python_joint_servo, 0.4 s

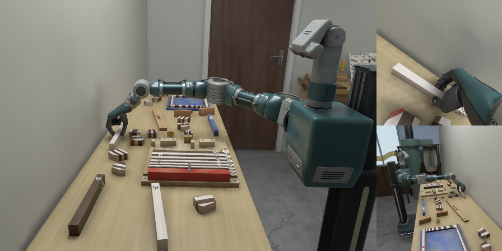R joints 97 46 -100 50 94 -52 4, 736 -385 849, 0 0 -100, 100 0 0, 17, tips 15 29 124, 24 61 125, 6 62 125, -10 40 66, -21 39 60. Torso joints 520. Base. Camera 448 888 1316, -1 -95 -32, -100 0 3
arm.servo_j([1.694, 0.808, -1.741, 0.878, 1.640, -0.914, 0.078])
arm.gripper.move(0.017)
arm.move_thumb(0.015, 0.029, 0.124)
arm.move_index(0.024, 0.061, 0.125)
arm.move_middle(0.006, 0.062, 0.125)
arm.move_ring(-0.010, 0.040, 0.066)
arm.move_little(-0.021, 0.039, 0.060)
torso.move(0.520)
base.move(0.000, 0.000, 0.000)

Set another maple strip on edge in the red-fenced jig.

arm.servo_j([1.757, 0.803, -1.712, 0.869, 1.632, -0.998, 0.061])
arm.gripper.move(0.000)
arm.move_thumb(0.016, 0.045, 0.120)
arm.move_index(0.023, 0.055, 0.123)
arm.move_middle(0.006, 0.055, 0.122)
arm.move_ring(-0.010, 0.040, 0.061)
arm.move_little(-0.020, 0.039, 0.056)
